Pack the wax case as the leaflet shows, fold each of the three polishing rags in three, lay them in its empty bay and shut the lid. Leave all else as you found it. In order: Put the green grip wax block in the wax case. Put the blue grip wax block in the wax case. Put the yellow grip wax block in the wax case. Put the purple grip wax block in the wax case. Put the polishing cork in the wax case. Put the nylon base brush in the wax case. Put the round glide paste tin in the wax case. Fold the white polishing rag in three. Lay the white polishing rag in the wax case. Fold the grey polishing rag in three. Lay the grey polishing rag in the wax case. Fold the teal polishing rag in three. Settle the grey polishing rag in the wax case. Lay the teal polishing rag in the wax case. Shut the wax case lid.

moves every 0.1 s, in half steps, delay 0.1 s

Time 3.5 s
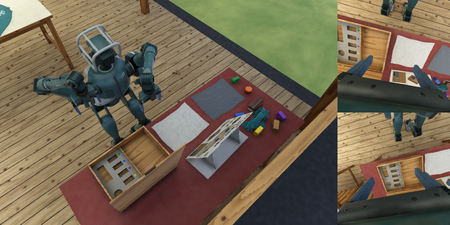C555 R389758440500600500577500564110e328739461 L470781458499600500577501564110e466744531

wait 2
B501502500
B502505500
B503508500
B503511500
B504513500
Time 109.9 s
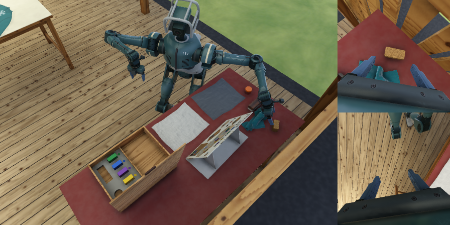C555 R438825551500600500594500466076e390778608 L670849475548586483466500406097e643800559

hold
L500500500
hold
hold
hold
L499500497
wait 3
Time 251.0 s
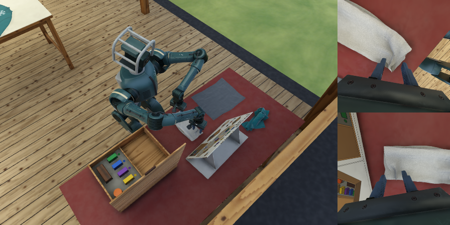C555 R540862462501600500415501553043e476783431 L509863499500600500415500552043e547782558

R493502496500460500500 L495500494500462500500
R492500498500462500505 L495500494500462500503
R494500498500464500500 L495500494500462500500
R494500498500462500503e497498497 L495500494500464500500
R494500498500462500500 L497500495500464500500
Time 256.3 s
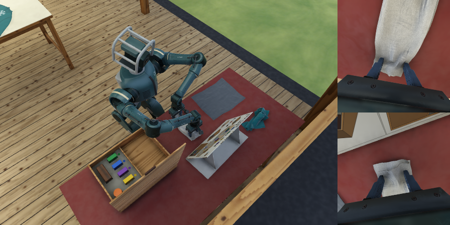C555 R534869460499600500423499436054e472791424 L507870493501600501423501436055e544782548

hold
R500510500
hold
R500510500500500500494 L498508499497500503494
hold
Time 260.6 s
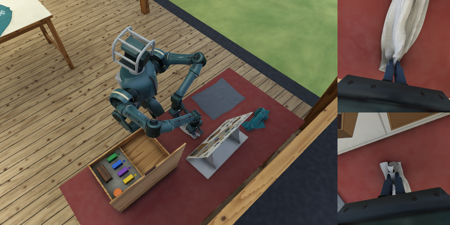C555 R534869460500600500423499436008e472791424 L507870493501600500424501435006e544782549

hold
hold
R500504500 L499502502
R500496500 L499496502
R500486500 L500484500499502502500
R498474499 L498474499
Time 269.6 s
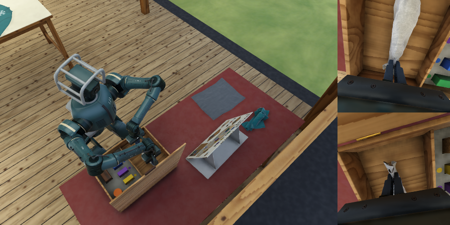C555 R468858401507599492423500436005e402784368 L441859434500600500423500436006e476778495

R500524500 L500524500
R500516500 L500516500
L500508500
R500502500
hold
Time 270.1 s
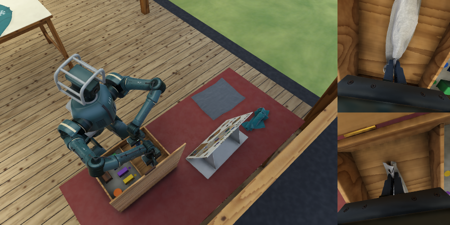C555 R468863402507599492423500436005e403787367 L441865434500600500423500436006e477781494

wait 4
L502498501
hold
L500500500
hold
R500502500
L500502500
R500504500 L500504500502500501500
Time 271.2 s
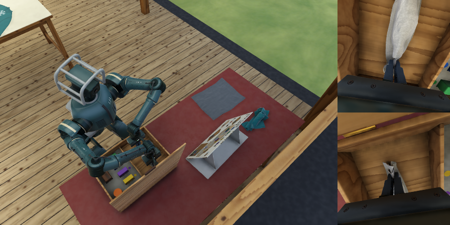C555 R468863402507599492423500436005e403787367 L441864435500600500423500436006e477781494

R500506500 L500506500
R500508500 L500508500
R500510500 L500508500
R501510498497500501500 L500506500
R501510498 L500506500
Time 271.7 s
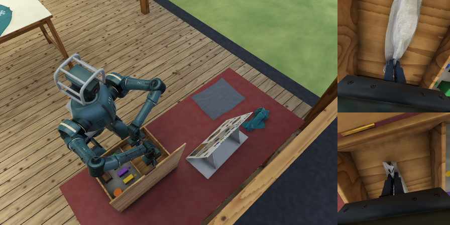C555 R468864402507599492423500436005e403788367 L441865434500600500423500436006e477782493

L501508503
L501506503
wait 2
R499506497
R499508497 L499506502
hold
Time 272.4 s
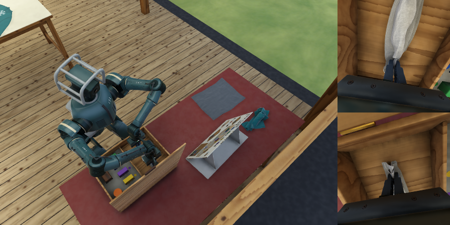C555 R468865402507599491423500436005e404788368 L441866434500600500423500436006e477782493

R501504498
R501502498
L499502502
hold
L499504502
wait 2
R501504498500500500510 L502504501502500501510
R501504498500500500507 L502504501502500501506
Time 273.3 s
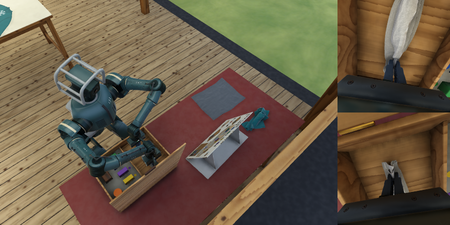C555 R468865402506599491423499436005e404788368 L441866434500600500423500436006e477782493

L499504502
hold
hold
R500502500
R500504500500500500508 L500500500499500502508
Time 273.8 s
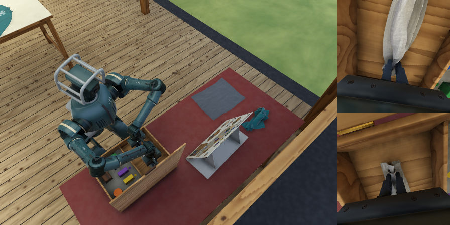C555 R468866402506599491423499436012e404789368 L441866435500600501423501436012e477782493

L500502500
R501504498
L500504500
R500504500
R500504500
hold
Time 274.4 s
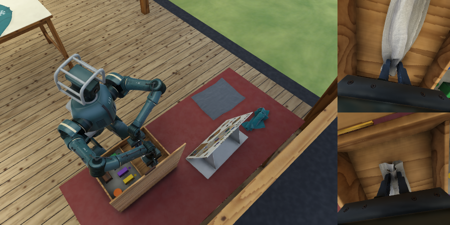C555 R468866402506599491423499436020e404789368 L441867435499600501423500436020e477783493

L500504500
hold
hold
hold
R500506500
hold
R500504500
hold
hold
L500504500
hold
hold
hold
hold
hold
hold
hold
L502502501
hold
L500504500
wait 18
R501506498
hold
R500504500
hold
hold
R501504498500500500507 L500504500500500500507
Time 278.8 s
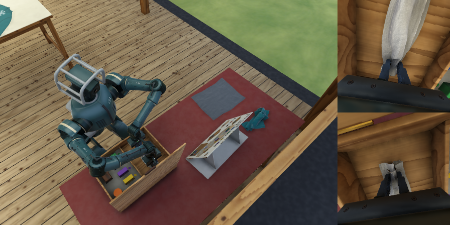C555 R468866402506599491423499436020e404789368 L441867435499600501423500436020e477783493

hold
hold
R500500500 L502500501
R500498500500500500508 L502498501500500500508
R500500500 L502502501
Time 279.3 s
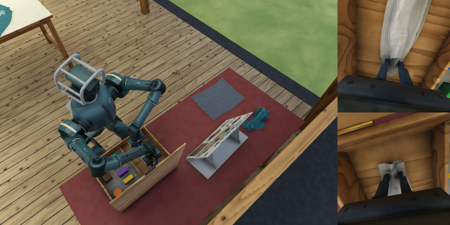C555 R468866401506599491423499436031e404789368 L441867435500600501423500436031e477783493

R500502500500500500507 L500502500498500499507
R500504500 L500504500
R500504500500500500508 L500502500500500500508
hold
R500506500500500500507 L502504501500500500508
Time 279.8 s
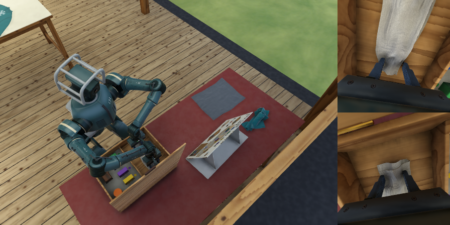C555 R468866402506599492423499436049e404789368 L441867435500600500423500436050e477783493

hold
R499504497500500500508 L500504500500500500507
hold
R499506497500500500508 L500502500500500500508
L502504501
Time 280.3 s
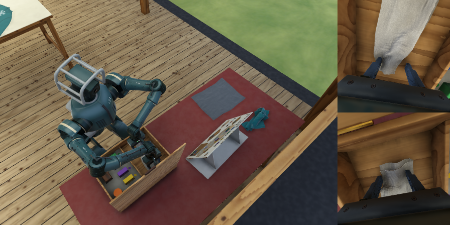C555 R468866401506599491423499436068e404789368 L441867435500600500423500436069e477783493

R500504500
hold
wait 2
R501498498 L500496500
R501490498 L500488500
R500478500 L500478500
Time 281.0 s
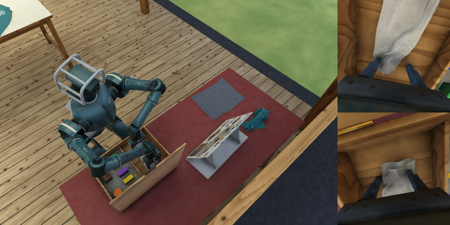C555 R468866401506599491423499436072e404789368 L441866435500600501423501436072e477783493

R499470502503500499500 L500470500
R500470500 L500470500
R500476500 L501476498
R500482500 L500482500
R500488500 L500488500
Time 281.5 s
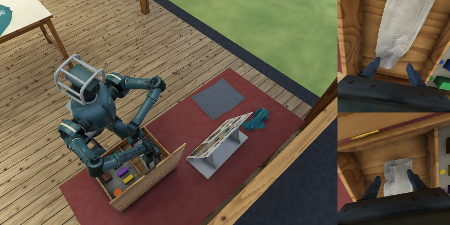C555 R468859401507599492423500436072e402786367 L441859435500600500423500436072e477779495

R500494500 L500494500
hold
hold
R500502500500500500497 L504502499500500500495
R499504497 L510504501
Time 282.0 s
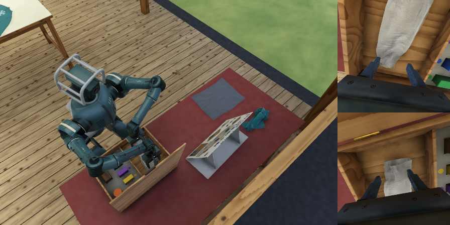C555 R468858401507599492423500436071e402786367 L441859435500600500423500436072e477779495

R495508496500500500495 L516508503500500500492
R493510496 L518508503
R494510494500500500496 L520510502500500500492
R494510494500500500494 L520510502
R495512494 L514514502500500500492
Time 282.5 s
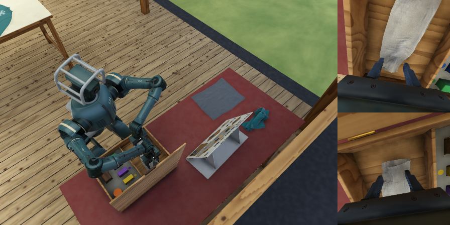C555 R466860400507599492423500436058e401787366 L446861435500600500423500436054e478780497

R497516497 L508516500
R498516499 L504516499
R500514500e503500503 L502516501
R500510500 L500512500
R500506500 L500508500
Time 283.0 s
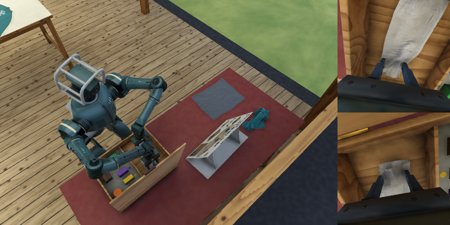C555 R466864400507599492423500436058e401788366 L447865435500600500423500436046e479782498

R500504500 L500504500
hold
hold
hold
R500506500 L500506500
R500514500 L500514500
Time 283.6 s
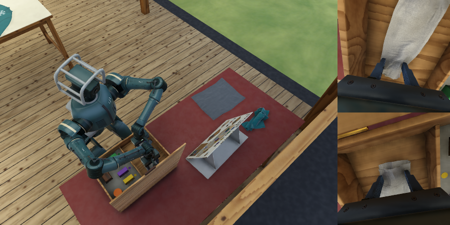C555 R466865400507599492423500436058e401788366 L447866435500600500423500436046e479783497

R500518500 L500516500
R500516500 L501512498
R501514498 L501510498
R501512498500500500500
R500510500
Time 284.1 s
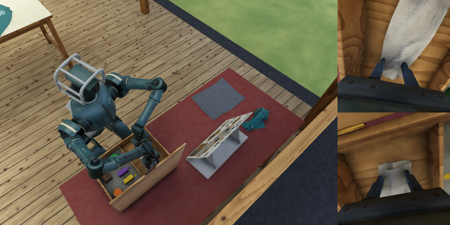C555 R466866400507599492423500436058e402789366 L447868435500600500423500436046e479784497

L500508500
hold
hold
L500506500
R501508498
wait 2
R500508500501500498503 L500506500500500500505
hold
R501510498
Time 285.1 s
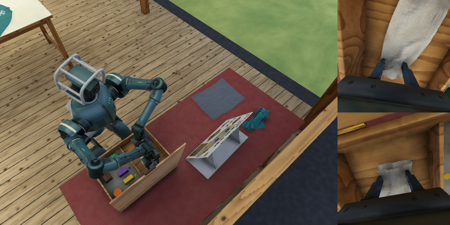C555 R466866400507599492423500436061e402789366 L447868436500600500423500436046e479784497

R499510497500500500497 L500508500
hold
R500508500
R500508500502500501504 L500506500499500502504
hold
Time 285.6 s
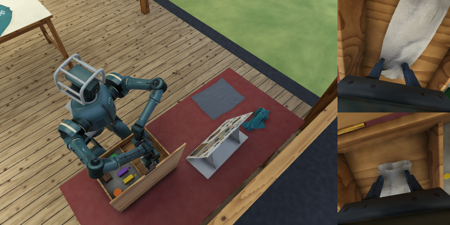C555 R466866400507599491423500436062e402789366 L447868435500600500423500436054e479784497

R501510498 L502508501
hold
R499508497501500498503 L502508501502500501505
hold
R499510497 L500506500500500500500
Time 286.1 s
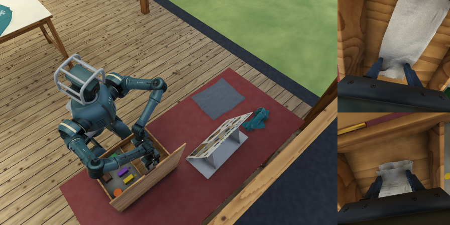C555 R466866400507599492423500436065e402789366 L447868435500600500423500436059e479784497

hold
L500508500500500500504
hold
R499510497500500500505 L500508500500500500505
hold
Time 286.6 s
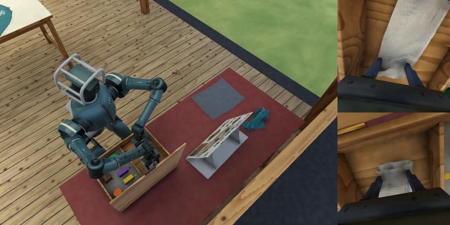C555 R466866400507599492423500436066e402789366 L447868435500600500423500436066e479784497

hold
hold
L502508501502500501505
hold
R499508497502500501503
hold
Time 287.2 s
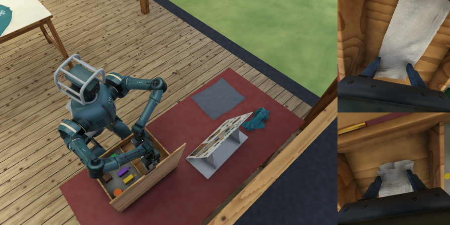C555 R466866400507599491423500436069e402789366 L447868435500600500423500436071e479784497

R499510496500500500503 L500506500500500500505
L500508500
hold
hold
R499510497503500499500
hold
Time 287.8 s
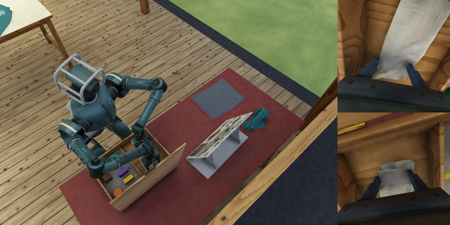C555 R466866400506599491423499436073e402789366 L447868435500600499423499436076e479784497

R499510496501500498503 L499508502502500501504
R499510497500500500500
hold
hold
hold
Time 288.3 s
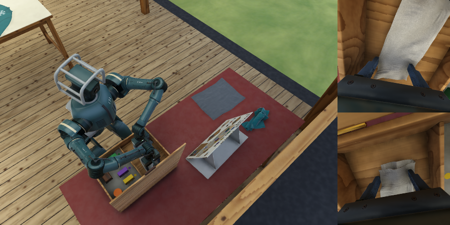C555 R466866400506599491423499436076e402790366 L447868435499600499424499436080e479785497

hold
hold
hold
hold
hold
hold
hold
hold
hold
hold
L498508499
hold
hold
hold
hold
hold
hold
hold
hold
hold
hold
hold
hold
hold
L499506502
hold
L500508500
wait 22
R499494497 L497490501
R499472497503500499495 L497470501503500499494
R499442497 L497442501
R500422500501500498492 L496422505503500497492
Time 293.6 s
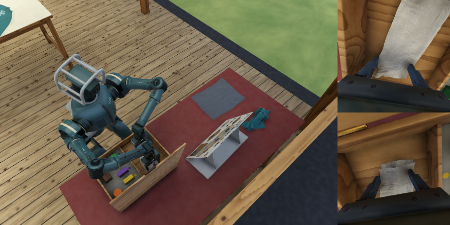C555 R466863400507599492423500436071e400787365 L447864435500600500423500436074e479782498

R501416503500500500492e487460502 L495414509
R504420508502500501492e493460508 L498420514500502500492
R519440521504502501492e512470523 L508442528
R539464537503504503492 L519464546500502500492
R553484550505504506492 L531484560502504501500
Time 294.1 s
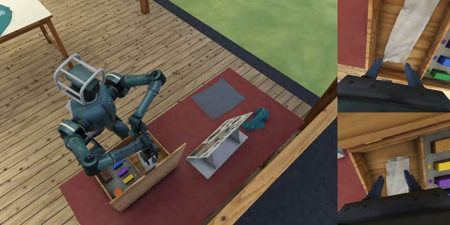C555 R467845402507600494423501436055e399780367 L447845439501600500423501436061e477774505

R562494557505504504492 L535492568502506501492
R564498558505504504492 L537498570
R564500558505504504492 L537498568500504500492
R555500551505504504492e547516569 L533498561500504500500e498506575
R548500542505504504494e538514564 L527498553500504500492
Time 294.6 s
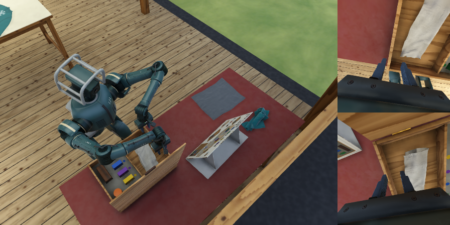C555 R483842416502600498421500439035e414783383 L456843456500600501421501439037e480775525

R535498530 L520498538
R523500520502502501500 L515500526
R513500511 L507502513501502498500
hold
L500500500
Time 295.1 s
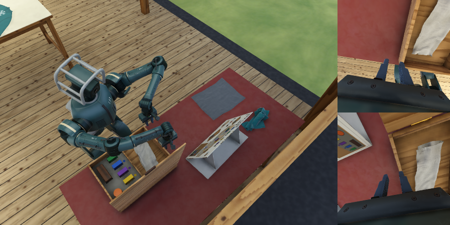C555 R491842423500600500419500441029e421786395 L461843465501600500419501441029e479776536

hold
hold
B500501500
B501503500
B502506500
B503508500
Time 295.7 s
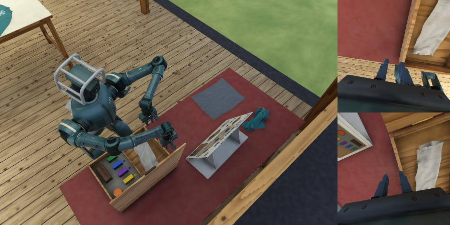C555 R492842424501600500419501441029e422786396 L461843465501600500419501441029e480776537

B504510500
B505512500
B505514500
B506516500
B507518500
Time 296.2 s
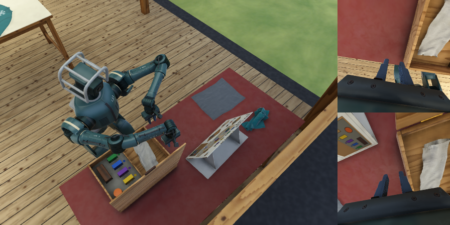C555 R496842427501600500419501441029e426786399 L466843469501600500419501441029e484776540

B507520500
B508522500
B509524500
B510526500
B510528500
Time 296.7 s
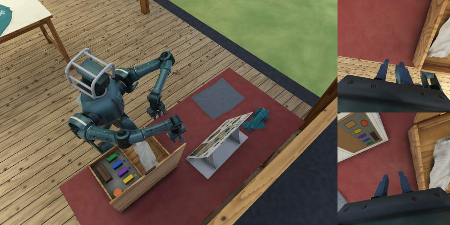C555 R506842436501600500419501441029e437786408 L476843477501600500419501441029e495776549

B511529500
B511531500
B512532500
B512534500
B513535500
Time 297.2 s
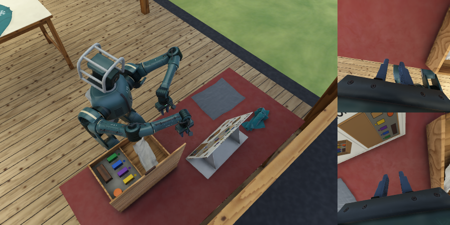C555 R519842447501600500419501441029e451786419 L489843488501600500419501441029e509776561

B514536500
B514537500
B514538500
B514540500
B515540500
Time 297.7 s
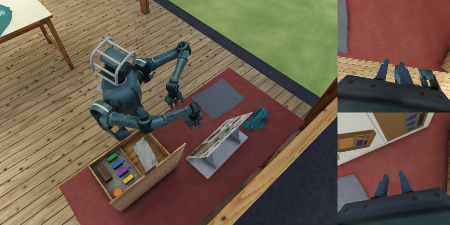C555 R535842460501600500419501441029e467786433 L505843501501600500419501441029e525776574

B515541500
B515541500
B516542500
B516542500
B516542500
